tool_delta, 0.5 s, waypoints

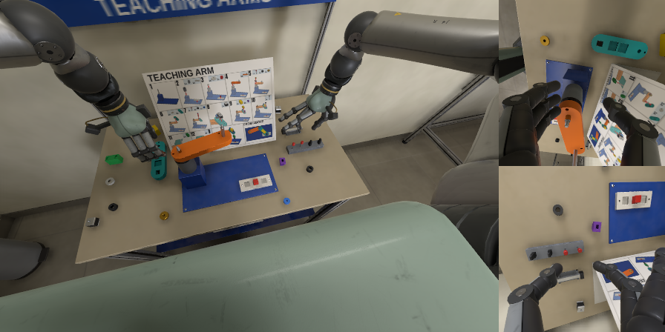R 216 499 467, -21 97 -10, -95 -23 -20, 47, tips 0 -40 145, 23 103 129, 0 25 147, -23 102 129. L -292 428 326, 10 99 1, -32 2 95, 65, tips 0 42 145, 23 -41 146, 0 -40 147, -23 -40 147. Base. Camera 1487, 0 86 50, 100 0 0

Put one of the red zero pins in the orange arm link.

R493498529500497589482t500511499i500499501m500494499r500500500 L620531478504487525501t500500500i500499500r500499500 B500500500
